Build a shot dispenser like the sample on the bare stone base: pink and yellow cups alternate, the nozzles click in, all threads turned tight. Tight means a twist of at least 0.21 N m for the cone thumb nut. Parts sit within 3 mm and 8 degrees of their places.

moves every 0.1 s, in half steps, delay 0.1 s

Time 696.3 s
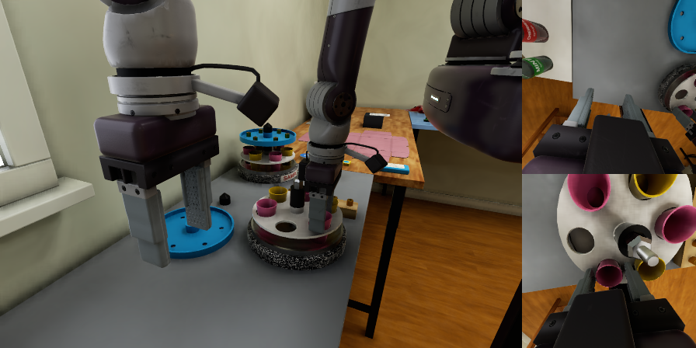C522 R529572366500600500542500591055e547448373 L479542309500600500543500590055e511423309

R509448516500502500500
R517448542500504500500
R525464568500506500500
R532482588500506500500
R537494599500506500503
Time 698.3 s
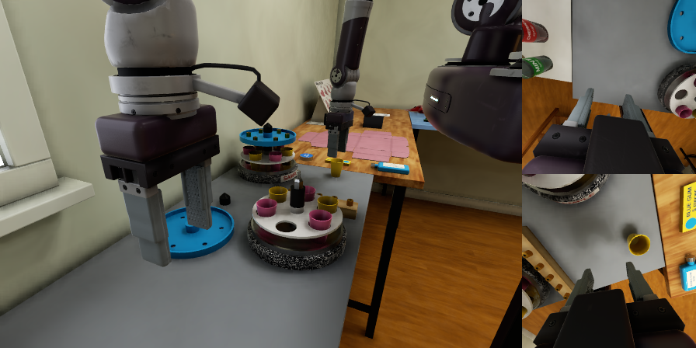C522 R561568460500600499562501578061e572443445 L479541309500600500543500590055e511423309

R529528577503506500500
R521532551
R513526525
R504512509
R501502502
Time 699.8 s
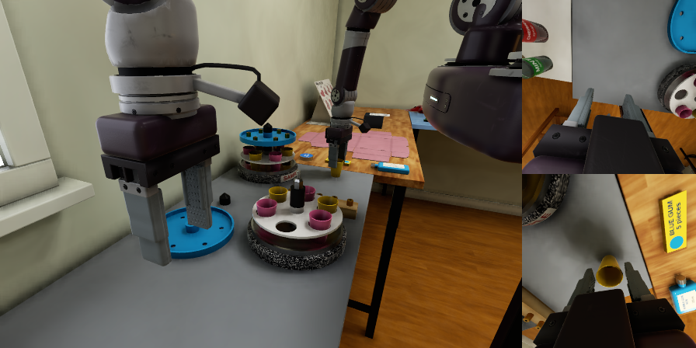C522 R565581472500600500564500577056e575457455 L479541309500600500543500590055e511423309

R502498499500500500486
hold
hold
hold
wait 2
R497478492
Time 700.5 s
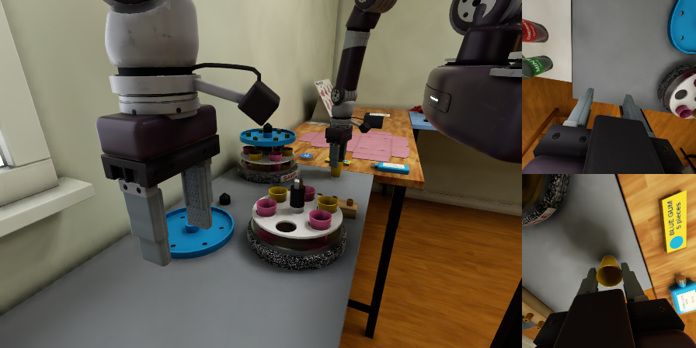C522 R565581472500600500564500577044e575457455 L479541309500600500543500590055e511423309

R492454481
R485434464500498500500
R477420450500496500500
R476414444500496500500
R476414444500496500500
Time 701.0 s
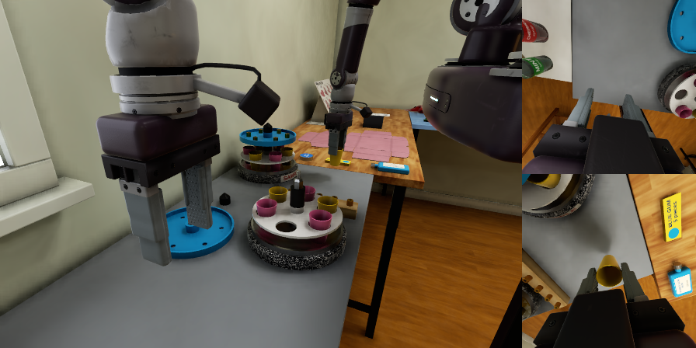C522 R560564462500600501563500578044e573440444 L479542309500600500543500590055e511423309

R474414445499496498500
R473414443497496500500
R473416441497496500500
R472418439497496500500
R468426432498496501500
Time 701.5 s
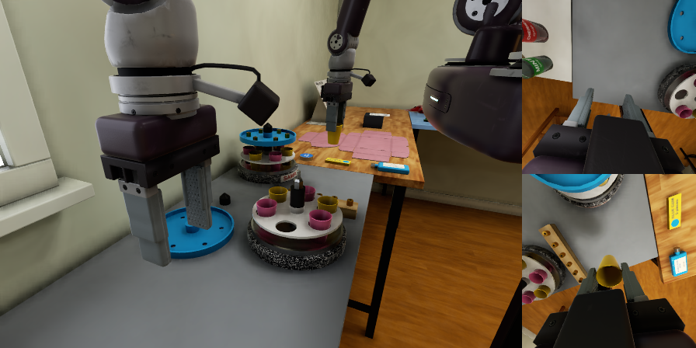C522 R552541447500600501560499580044e574421426 L479542309500600500543500590055e511423309

R464438423498494501500
R461452415497494500500
R458462412497494500500
R456476409497494500500
R454488405497492500500
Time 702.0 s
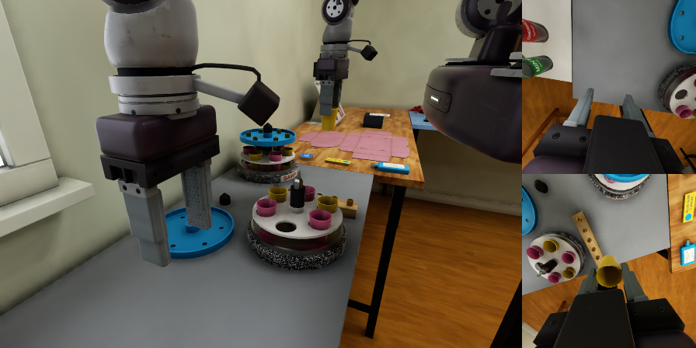C522 R541529424500600501555499583044e575412409 L479542309500600500543500590055e511423309

R454496405498492501500
R455498404498494501500
R453498404498494501500
R453500404496492501500
R454500405496492501500
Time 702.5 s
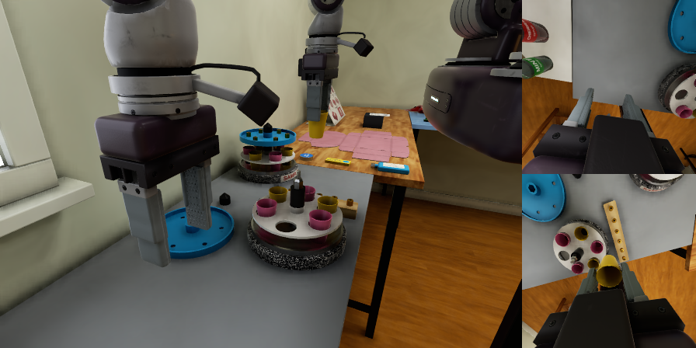C522 R529528398500600501550499587044e568414397 L479542309500600500543500590055e511423309

R454500405498494501500
R454502405498494501500
R455508404498494501500
R457524410498494501500
R460544418497494502500
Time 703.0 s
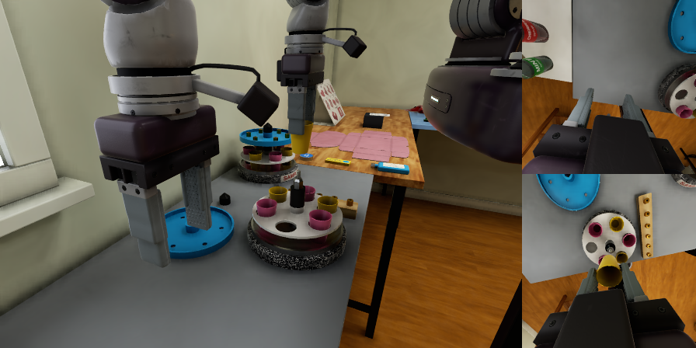C522 R516531373500600502544498590044e559420383 L479542309500600500543500590055e511423309

R473568441496496501500
R485588464
R494598485498498501500
R500594497
R503576500
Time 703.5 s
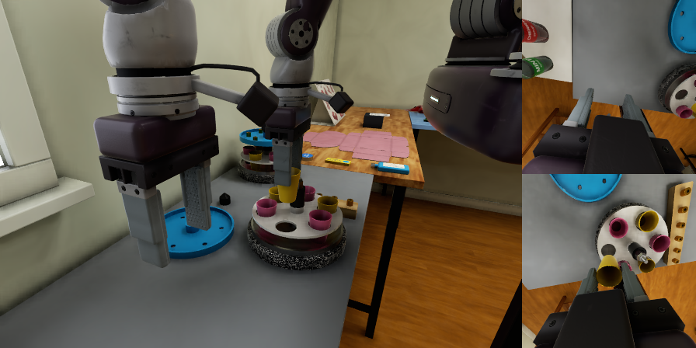C522 R512553364501600501542499591044e547438376 L479542309500600500543500590055e511423309

R504554502
R503528500
R503508500
hold
hold
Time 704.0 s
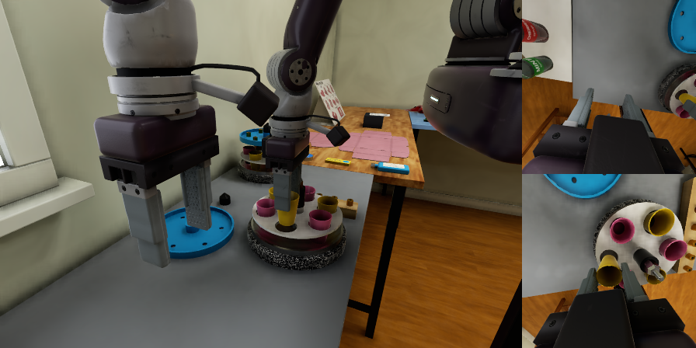C522 R512561364500600500542500591044e545443375 L479542309500600500543500590055e511423309

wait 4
R504498502
hold
hold
hold
R501518502
R500538503
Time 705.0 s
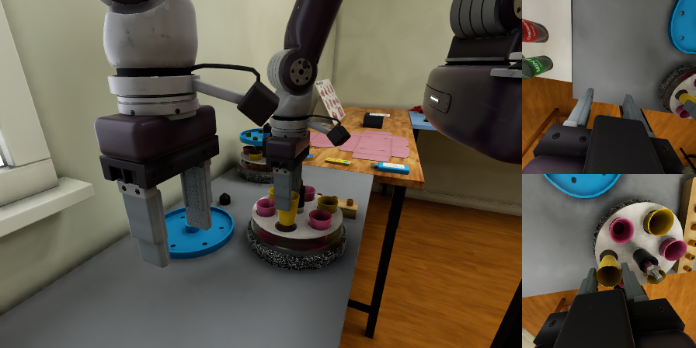C522 R512561364500600500542500591044e544445375 L479542309500600500543500590055e511423309

R501544504
R501542502
R503532500
R503520500
R504510502
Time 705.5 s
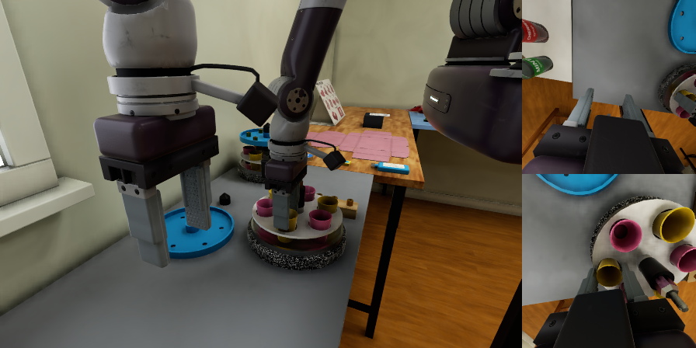C522 R511572364501600500542499591044e541453374 L479542309500600500543500590055e511423309

hold
hold
hold
R501498502
hold
hold
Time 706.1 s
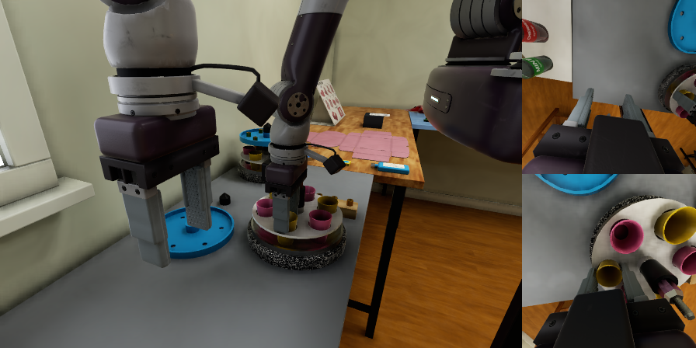C522 R511573365500600500542500591044e541453374 L479542309500600500543500590055e511423309

hold
R503498500500500500511
hold
hold
R503482500
R503458500
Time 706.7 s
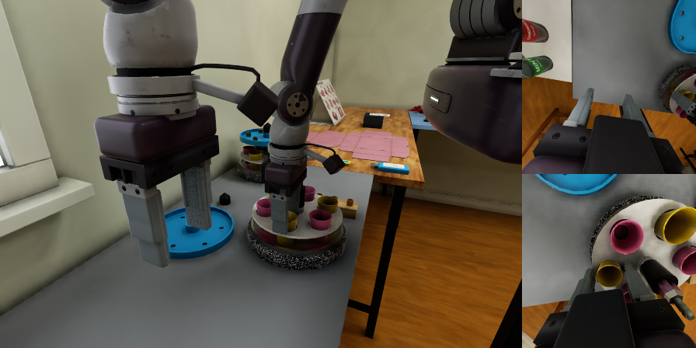C522 R511573365501600500542499591055e541452375 L479542309500600500543500590055e511423309

R496454505498510497500
R485466510495524493500
R476480512493532490500
R474486511493532490500
R475488513493532490500
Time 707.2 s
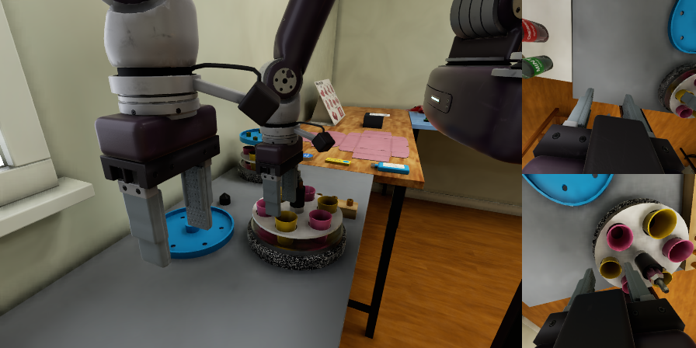C522 R507564366506600496558500582055e540448379 L479542309500600500543500590055e511423309

R475488513492534491500
R475490513492534491500
R474490511490534492500
R474490511490534492500
R472492512490534492497
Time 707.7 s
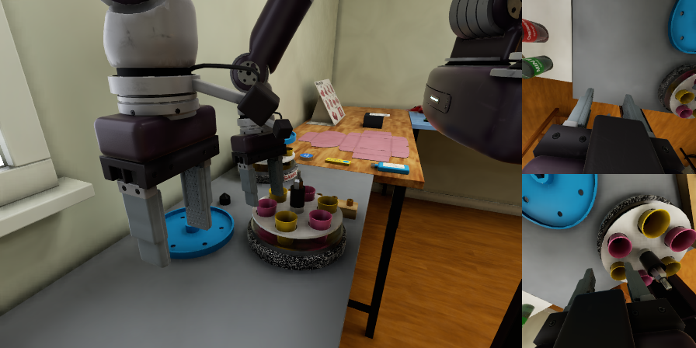C522 R500561369511598485580500559055e536451386 L479542309500600500543500590055e511423309

R470494513488534494497
R470496513488534496500
R472500512488534496500
R469502512488534496500
R468504513489534498500
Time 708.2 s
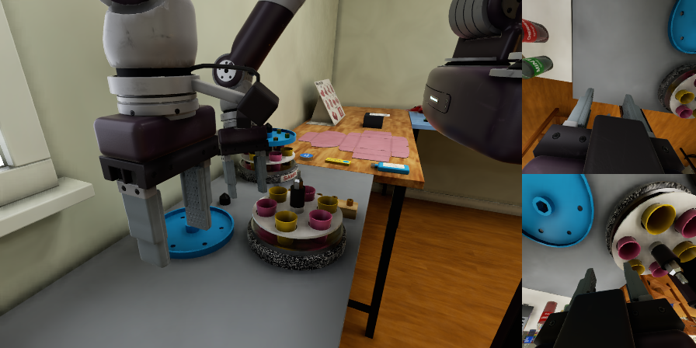C522 R491561372510595471595499531052e533457393 L479542309500600500543500590055e511423309

R466506514487534499500
R466510514487534499500
R466512514487532502500
R464514515487534502500
R464516515487534502500
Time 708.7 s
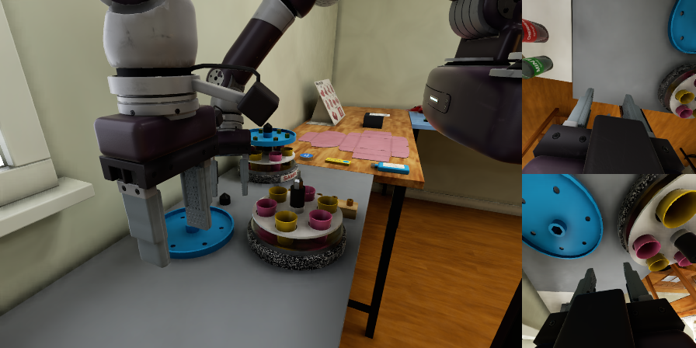C522 R481563376500591458600500500052e531465399 L479542309500600500543500590055e511423309

R463520513488534504500
R461522515488534504500
R461522517488534504500
R461524517487534506500
R461524517489534508500
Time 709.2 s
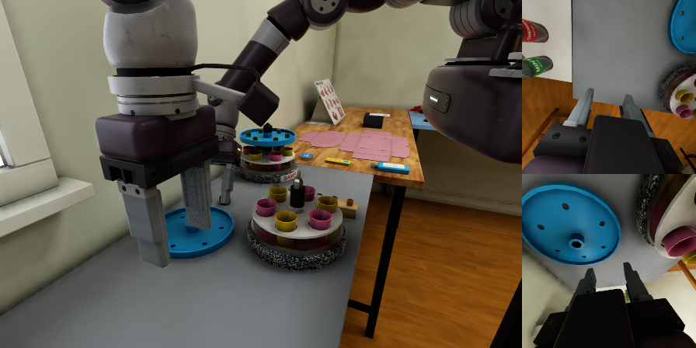C522 R469569380484585450595499468052e531475404 L479542309500600500543500590055e511423309

R461524517490534507500
R461524517490534507500
R462524519490534510500
R470526516491528508500
R481530511495518506500
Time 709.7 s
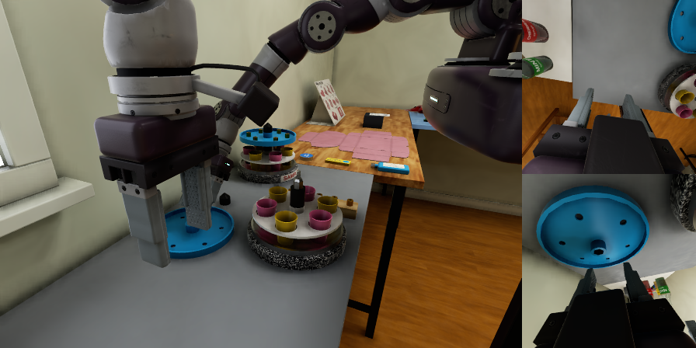C522 R458577384463578450580500441052e532486407 L479542309500600500543500590055e511423309

R492524506498510504500
R497510502
hold
hold
hold
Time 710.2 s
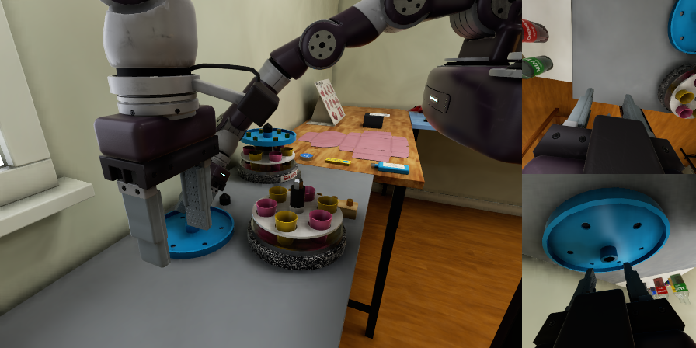C522 R456581385459577451577500436052e532491407 L479542309500600500543500590055e511423309

hold
R505510497500500500497
R507524495500500500491
R507528495
R504524499
R503514500
